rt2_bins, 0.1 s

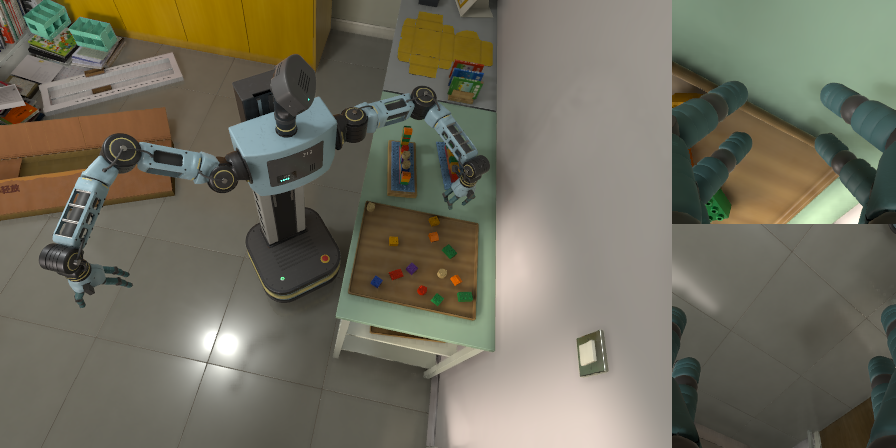R 216 -670 229, 0 0 -100, 0 100 0, 112, tips 19 -66 131, 19 66 131, -19 66 131, -19 -66 131. L 379 551 79, 0 0 -100, 14 99 0, 42, tips 18 29 131, 19 -29 131, -19 -29 131, -19 29 131. Base. Camera 844 -307 1358, -40 27 -88, 47 88 5

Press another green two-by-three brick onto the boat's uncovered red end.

0 128 128 128 128 128 128 0 128 128 128 128 128 128 128 128 128 128 128 128 143 115 127 128 128 137 158 128 128 128 128 128 128 128 128 128 128 128 128 128 128 128
